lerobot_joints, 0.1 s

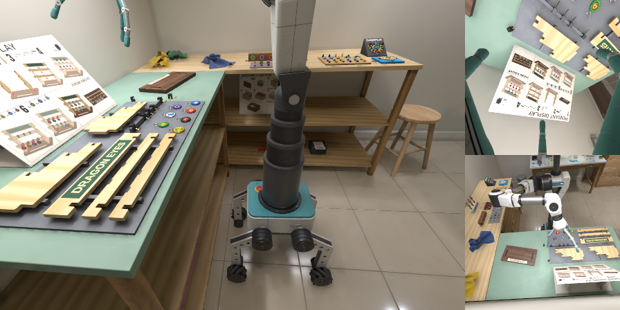R joints 114 41 -92 121 88 -74 -6, 598 -25 1076, 37 25 -89, -4 97 25, 175, tips 0 -119 185, 103 59 185, -103 59 184. Torso joints 305. Base. Camera 143 709 1143, 8 -81 -58, -100 -6 -5
{"j1.pos": 114.0, "j2.pos": 40.6, "j3.pos": -92.4, "j4.pos": 121.5, "j5.pos": 88.1, "j6.pos": -73.6, "j7.pos": -6.2, "grip.pos": 100, "thumb_x.pos": 0.0, "thumb_y.pos": -119.4, "thumb_z.pos": 184.8, "index_x.pos": 103.0, "index_y.pos": 59.3, "index_z.pos": 184.5, "middle_x.pos": -103.0, "middle_y.pos": 59.3, "middle_z.pos": 184.5, "t1.pos": 304.5, "forward.pos": 0.0, "left.pos": 0.0, "turn_left.pos": 0.0}

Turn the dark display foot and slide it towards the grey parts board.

{"j1.pos": 99.4, "j2.pos": 54.8, "j3.pos": -97.4, "j4.pos": 130.8, "j5.pos": 51.8, "j6.pos": -52.3, "j7.pos": -0.8, "grip.pos": 100, "thumb_x.pos": 0.0, "thumb_y.pos": -119.6, "thumb_z.pos": 184.7, "index_x.pos": 103.4, "index_y.pos": 59.5, "index_z.pos": 184.2, "middle_x.pos": -103.4, "middle_y.pos": 59.5, "middle_z.pos": 184.2, "t1.pos": 304.2, "forward.pos": 0.0, "left.pos": 0.1, "turn_left.pos": 0.0}
